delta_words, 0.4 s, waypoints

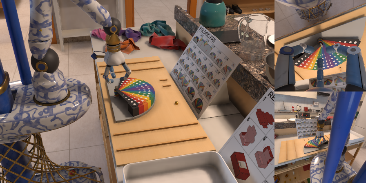R -108 662 1179, 0 100 0, 62 0 79, 35, tips 0 -26 132, 22 13 133, -22 13 133. Base. Camera 1573, -1 52 85, 100 2 0

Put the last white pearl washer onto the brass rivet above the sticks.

R left 2 down 4 near 1 tipaway 0 open 1t500500500i500500500m500500500 B500500500
